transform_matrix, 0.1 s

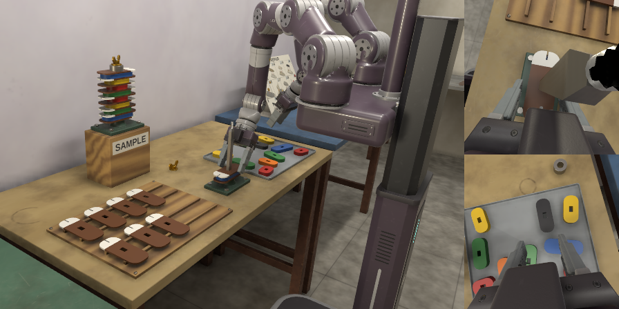R 384 -246 910, 49 -3 -87, -6 -100 0, 57. L 354 110 842, -1 53 -85, 100 1 0, 65. Base. Camera -276 1169 1347, 48 -80 -35, -84 -53 7
right matrix: 0.871 -0.064 0.487 0.384 -0.055 -0.998 -0.032 -0.246 0.488 0.001 -0.873 0.910; gripper: 0.057
left matrix: -0.005 1.000 -0.006 0.354 0.847 0.007 0.532 0.110 0.532 -0.002 -0.847 0.842; gripper: 0.065
base: 0.000 0.000 0.000

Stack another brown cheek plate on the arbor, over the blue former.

left matrix: -0.004 1.000 -0.001 0.354 0.850 0.004 0.527 0.110 0.527 0.001 -0.850 0.841; gripper: 0.067
